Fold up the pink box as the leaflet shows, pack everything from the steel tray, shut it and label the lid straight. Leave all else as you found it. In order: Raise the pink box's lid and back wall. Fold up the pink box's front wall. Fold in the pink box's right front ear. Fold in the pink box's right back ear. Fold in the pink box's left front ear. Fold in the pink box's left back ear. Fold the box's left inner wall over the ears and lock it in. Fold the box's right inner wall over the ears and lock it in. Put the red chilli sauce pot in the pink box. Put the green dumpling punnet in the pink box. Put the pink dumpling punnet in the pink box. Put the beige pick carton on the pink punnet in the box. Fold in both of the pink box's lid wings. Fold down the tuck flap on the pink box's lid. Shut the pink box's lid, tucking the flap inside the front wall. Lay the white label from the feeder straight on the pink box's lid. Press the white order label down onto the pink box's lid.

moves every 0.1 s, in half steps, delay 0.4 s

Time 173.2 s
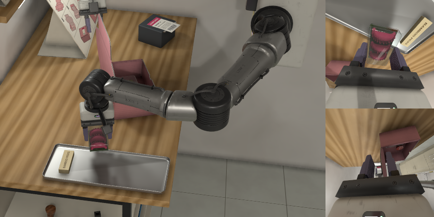C537 R452741674514589457596497526032e519703731 L463763554501600501401501484058e544715533

L478504491
hold
hold
hold
hold
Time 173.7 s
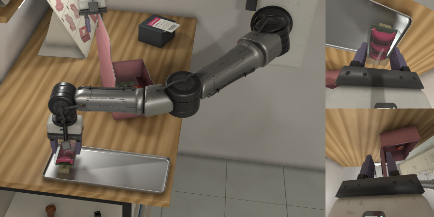C537 R452741674514589457596497526032e519703731 L444767544500600500400500501058e526717550

L498498504
hold
hold
hold
L500462500500500500492
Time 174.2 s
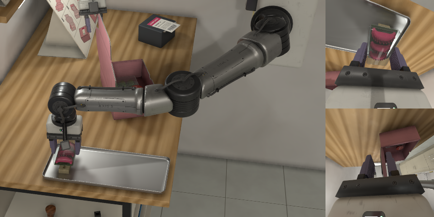C537 R452741674514589457596497526032e519703731 L444767544500600500400500501058e525717550

L507428505500498500500
L534426520500486500500
L568450538501474499500
L600476553501466499500e584492426
L615492563501460499504e588490430
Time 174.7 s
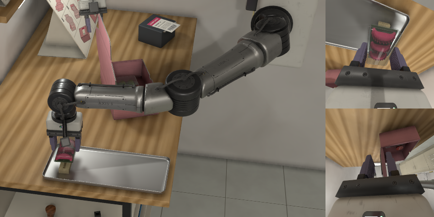C537 R452741674515589457596497526032e519703731 L444762544499600500400499501058e525716550

L622500568501456499500
L623502569503456497500
L624500571503454497500
L624502574503452497500
L604502587501442499500
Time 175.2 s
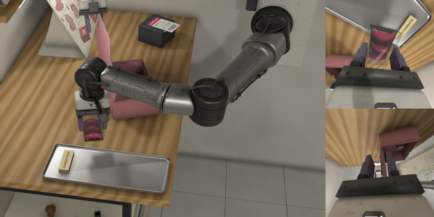C537 R452741674515589457596497526032e519703731 L465753556499600499403499474058e542712535

L576502604501430499500
L532500615503420497500
L492500616503414497500e419518542
Re499494501 L465500616501412499500e401522558
L457500616500412500500
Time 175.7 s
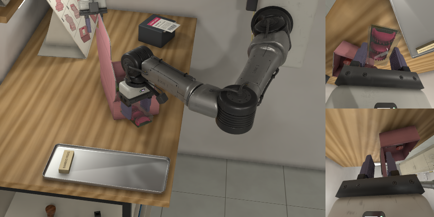C537 R453741674515589457596497526032e519703731 L493753573499600499421499438058e559709525

L457508610500414500500
L457516604500420500500
L471538575501442501500
L486564535501472501500
L500572506
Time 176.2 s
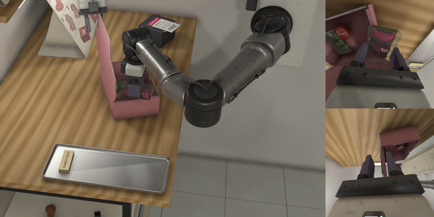C537 R452741674514589457596497526032e519702731 L491753606500600500493500400058e539714537

L503564497
L501552499
L499548501
L499538499
L501528499
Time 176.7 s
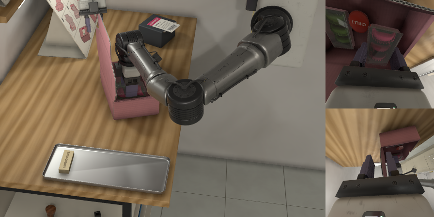C537 R452741674515589457596497526032e519703731 L486766618500600500527500404058e528723549

L500514497
L500506500
hold
hold
hold
